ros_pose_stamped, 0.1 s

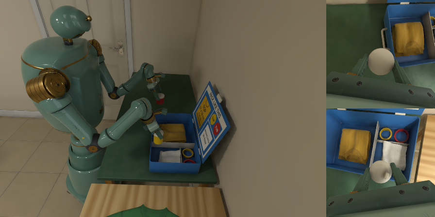R 501 -164 954, 40 17 -90, 39 -92 0, 50. L 492 212 943, 45 -15 -88, -31 -95 0, 59. Base. Camera 503 -816 1597, 1 80 -59, 100 2 5
right_pose: {position: {x: 0.5012, y: -0.1640, z: 0.9542}, orientation: {x: -0.954, y: -0.195, z: -0.221, w: 0.046}}
right_gripper: {position: 0.0503}
left_pose: {position: {x: 0.4925, y: 0.2125, z: 0.9431}, orientation: {x: 0.958, y: -0.152, z: 0.239, w: 0.040}}
left_gripper: {position: 0.0586}
base: {forward: 0.0000, left: 0.0000, turn_left: 0.000}

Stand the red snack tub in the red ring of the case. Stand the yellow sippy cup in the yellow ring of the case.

right_pose: {position: {x: 0.5141, y: -0.1622, z: 0.9538}, orientation: {x: -0.954, y: -0.195, z: -0.222, w: 0.046}}
right_gripper: {position: 0.0406}
left_pose: {position: {x: 0.4925, y: 0.2120, z: 0.9434}, orientation: {x: 0.958, y: -0.152, z: 0.240, w: 0.041}}
left_gripper: {position: 0.0495}
base: {forward: 0.0000, left: -0.0001, turn_left: 0.000}
